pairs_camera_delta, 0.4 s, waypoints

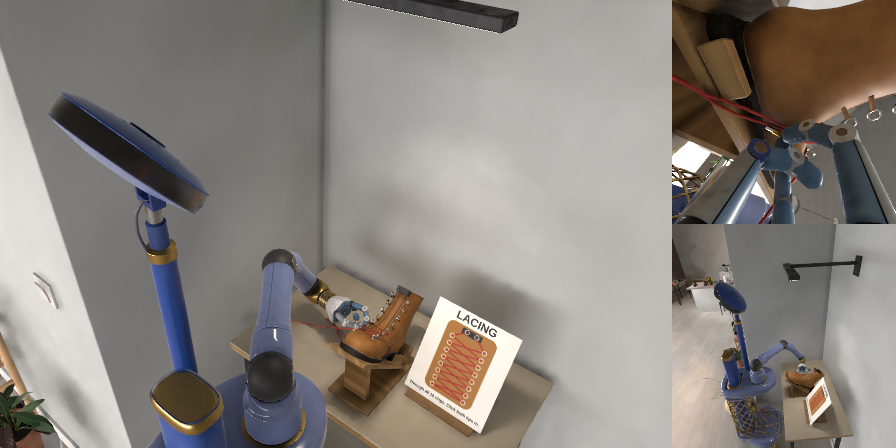R 86 321 1678, 69 47 -55, 6 -80 -60, 14, tips 0 28 100, 8 3 133, -8 3 133. Base. Camera 2174, 2 -82 -57

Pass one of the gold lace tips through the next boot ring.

position x=-20 y=-32 z=-7 rotation rx=+15.8 ry=-12.3 rz=+14.5 grip=-14 thumb thumb_x=+0 thumb_y=+0 thumb_z=-1 index index_x=-5 index_y=-1 index_z=-3 middle middle_x=+5 middle_y=+0 middle_z=-2 | base forward=+0 left=+0 turn_left=+0.0
